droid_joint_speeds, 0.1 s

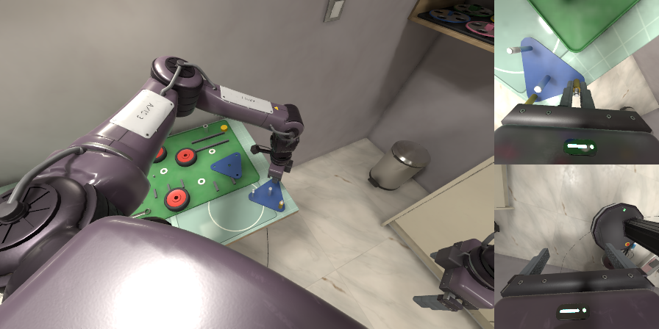R joints 128 68 -136 128 -73 4 69, 365 -291 972, 0 1 -100, -97 25 0, 110. L joints 87 25 -115 80 -63 2 66, 516 141 833, 0 0 -100, 99 17 0, 13. Torso joints 771. Base. Head 30 54. Camera 118 35 1472, 51 30 -81, 50 -87 0

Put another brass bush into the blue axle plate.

[0.00, 0.00, 0.00, 0.00, 0.00, 0.00, 0.00, 0.00, 0.00, 0.00, 0.00, 0.00, 0.00, 0.00, 0.00, 0.73, 0.000, 0.000, 0.000, 0.00, 0.00, 0.00]
